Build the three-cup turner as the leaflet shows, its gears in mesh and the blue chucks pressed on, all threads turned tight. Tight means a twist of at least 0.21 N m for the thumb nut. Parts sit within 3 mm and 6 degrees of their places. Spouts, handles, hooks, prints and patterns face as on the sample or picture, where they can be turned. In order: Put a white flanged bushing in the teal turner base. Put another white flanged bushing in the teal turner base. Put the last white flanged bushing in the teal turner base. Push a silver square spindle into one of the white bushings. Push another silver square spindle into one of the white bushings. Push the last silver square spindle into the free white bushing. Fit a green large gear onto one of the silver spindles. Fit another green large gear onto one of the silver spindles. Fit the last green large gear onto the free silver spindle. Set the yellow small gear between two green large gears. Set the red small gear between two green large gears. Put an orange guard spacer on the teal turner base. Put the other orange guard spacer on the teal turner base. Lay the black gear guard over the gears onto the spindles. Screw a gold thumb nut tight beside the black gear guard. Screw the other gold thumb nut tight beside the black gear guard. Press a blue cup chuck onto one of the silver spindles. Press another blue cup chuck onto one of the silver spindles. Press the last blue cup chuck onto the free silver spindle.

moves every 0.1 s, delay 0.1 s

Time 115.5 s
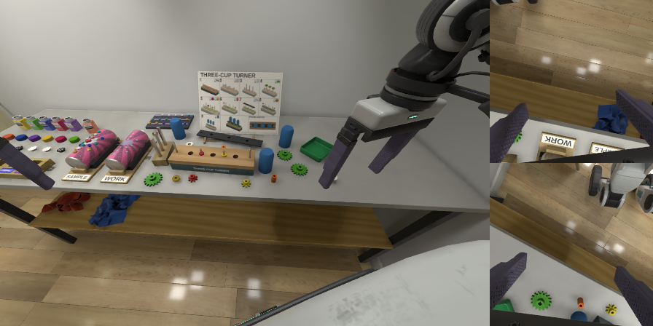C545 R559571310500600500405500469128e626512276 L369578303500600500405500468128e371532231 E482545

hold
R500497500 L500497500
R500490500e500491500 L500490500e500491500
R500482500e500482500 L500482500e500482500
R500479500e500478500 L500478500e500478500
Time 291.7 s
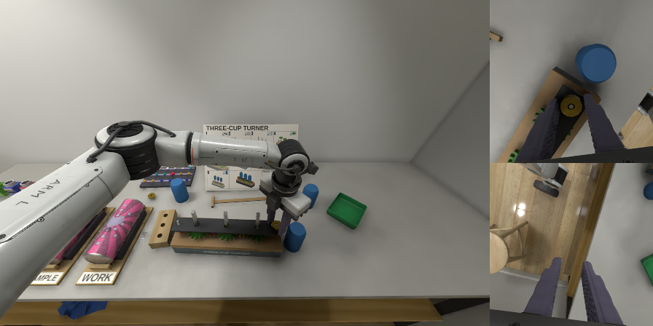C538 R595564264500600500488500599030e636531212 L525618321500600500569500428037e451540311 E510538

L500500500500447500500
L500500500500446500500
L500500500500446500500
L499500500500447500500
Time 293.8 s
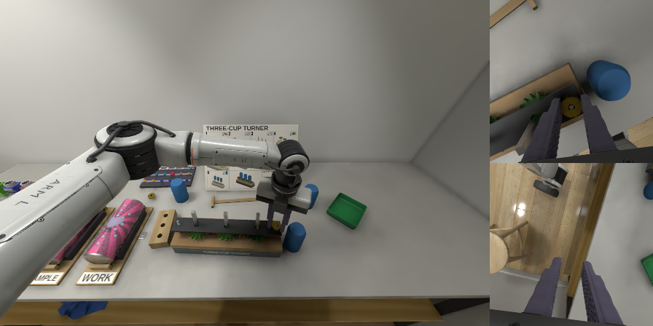C538 R595564264500600500488500599030e636531212 L525619321500600500590500456028e451540311 E510538

L500500500500554500500
L500500500500553500500
L500500500500553500500
L500500500500554500500
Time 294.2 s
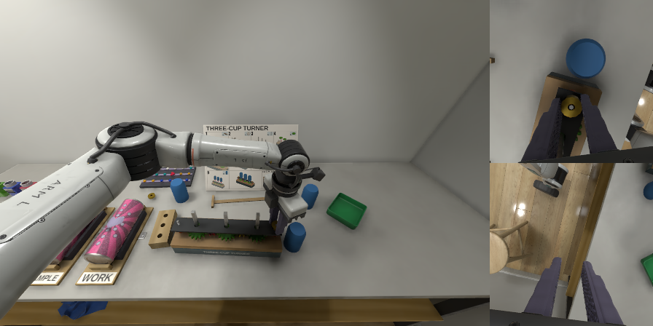C538 R595564264500600500488500599030e636531212 L525619321500600500528500404028e451541311 E510538

L500500500500554500500
L500500500500553500500
L500500500500553500500
L500500500500554501500
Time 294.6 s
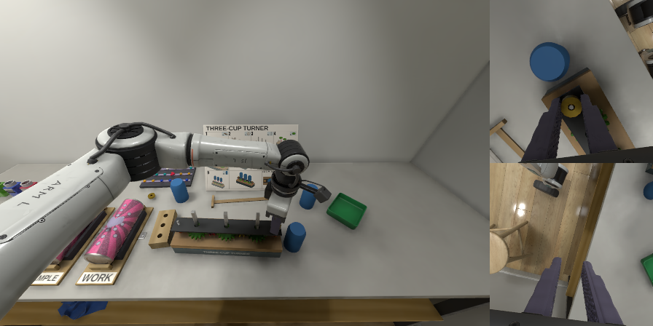C538 R595564264500600500488500599030e636531212 L525619321500600500449500414028e451541311 E510538

L500500500500554501500
L500500500500553500500
L500500500500553500500
L500500500500554501500
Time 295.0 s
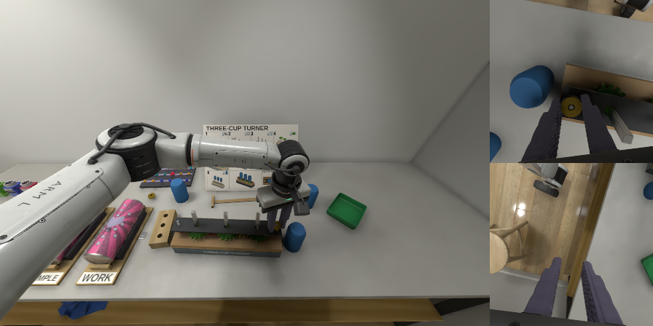C538 R595564264500600500488500599030e636531212 L525619321500600500402500479028e451541311 E510538

L500500500500554501500
L500500500500553501500
L500500500500553501500
L500500500500554500500
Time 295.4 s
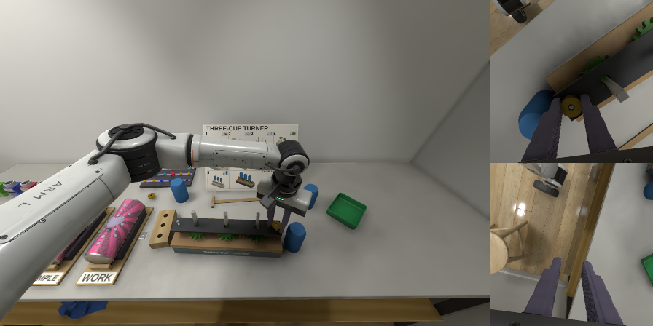C538 R595564264500600500488500599030e636531212 L525619321500600500418500557028e451542311 E510538

L500500500500554500500
L500500500500541500500
L500500500500519500500
hold
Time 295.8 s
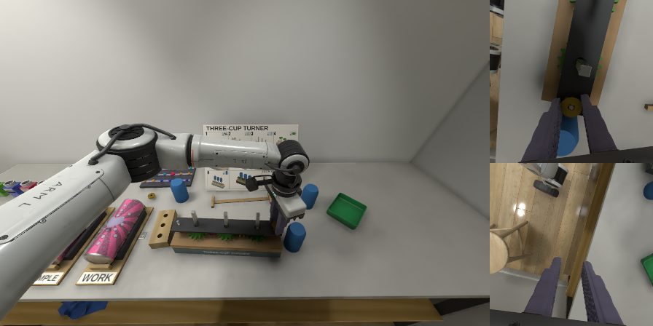C538 R595564264500600500488500599030e636531212 L525619321500600500471500596028e451542311 E510538

hold
L500500500500500500510
L500500500500500500509
hold
hold
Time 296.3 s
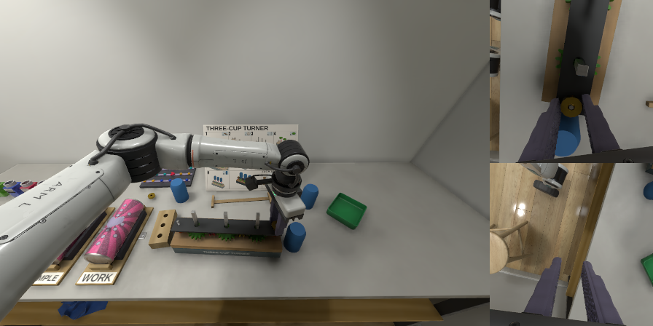C538 R595564264500600500488500599030e636531212 L525619321500600500473500596037e451542311 E510538

L500500500500496500500
L500500500500477500500
L500500500500457500500e500497500
L500500499500449500500
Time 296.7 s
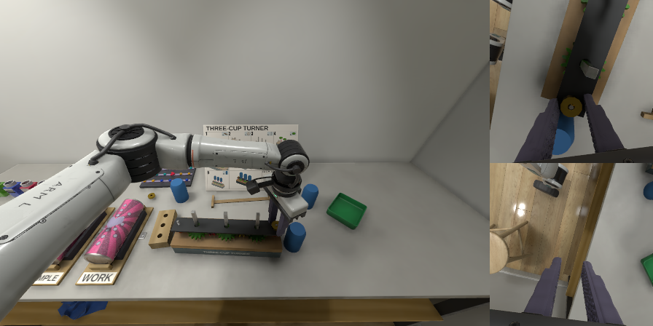C538 R595564264500600500488500599030e636531212 L525619321500600500450500587037e451542311 E510538

L500500499500447500500
L500500500500446500500
L500500501500447500500
L500500500500447500500
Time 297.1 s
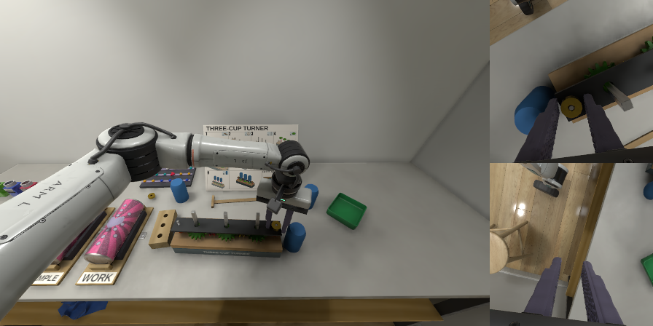C538 R595565264500600500488500599030e636531212 L525619321500600500403500523037e451541311 E510538

L500500500500446500500
L500500500500446500500
L500500500500447499500
L500500500500447499500e500496501
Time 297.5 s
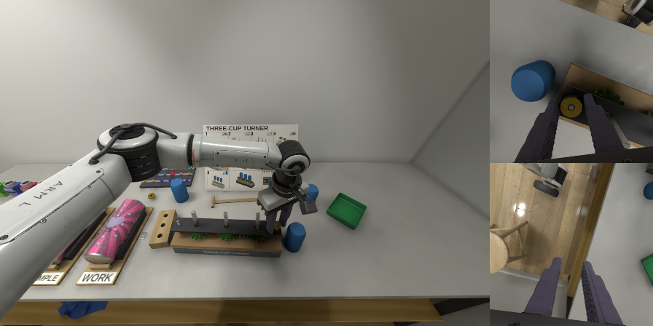C538 R595565264500600500488500599030e636531212 L525619321500600500417500444037e451541311 E510538

L500500500500447500500
L501499500500447500500
L500500500500446500500
L499500500500446500500
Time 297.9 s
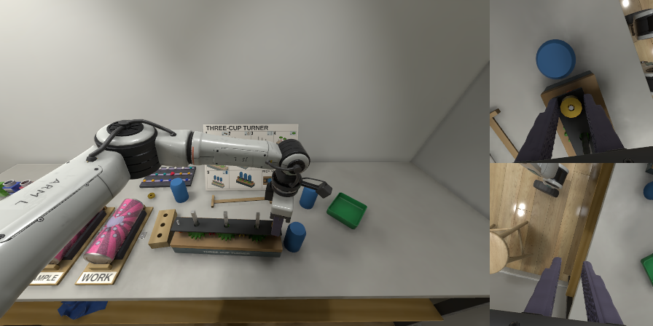C538 R595564264500600500488500599030e636531212 L525618321500600500484500401037e451540311 E510538

L499500500500447500500
L500500500500447500500
L500501500500446500500
L500500500501446500500
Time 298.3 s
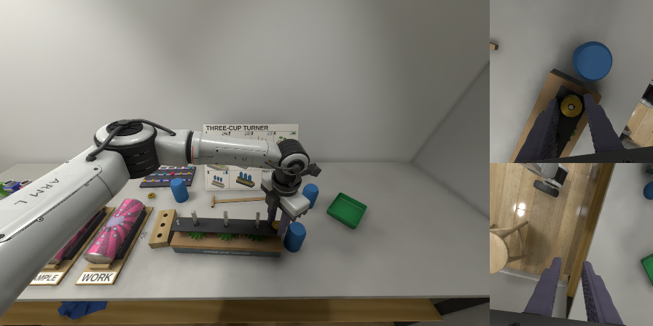C538 R595564264500600500488500599030e636531212 L525618321500600500561500421037e451539311 E510538

L500500500501447500500
L500500500500447500500
L500500500500447500500
L500500500500447500500
